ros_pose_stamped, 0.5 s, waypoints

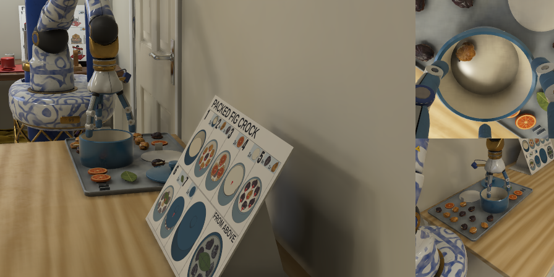R 546 104 907, -1 0 -100, 98 21 -1, 112, tips 0 -57 155, 58 35 152, -58 34 152. Base. Camera 2337 -142 1341, -93 27 -25, 28 96 1
pose: {position: {x: 0.5456, y: 0.1042, z: 0.9069}, orientation: {x: -0.629, y: -0.777, z: 0.002, w: 0.004}}
gripper: {position: 0.1124}
thumb: {thumb_x: 0.0000, thumb_y: -0.0569, thumb_z: 0.1551}
index: {index_x: 0.0585, index_y: 0.0347, index_z: 0.1522}
middle: {middle_x: -0.0584, middle_y: 0.0340, middle_z: 0.1523}
base: {forward: 0.0000, left: 0.0000, turn_left: 0.000}

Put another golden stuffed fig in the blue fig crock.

pose: {position: {x: 0.5436, y: 0.1057, z: 0.9067}, orientation: {x: -0.638, y: -0.770, z: 0.002, w: 0.004}}
gripper: {position: 0.1385}
thumb: {thumb_x: 0.0000, thumb_y: -0.0753, thumb_z: 0.1465}
index: {index_x: 0.0648, index_y: 0.0375, index_z: 0.1466}
middle: {middle_x: -0.0657, middle_y: 0.0378, middle_z: 0.1466}
base: {forward: -0.0001, left: -0.0001, turn_left: 0.000}
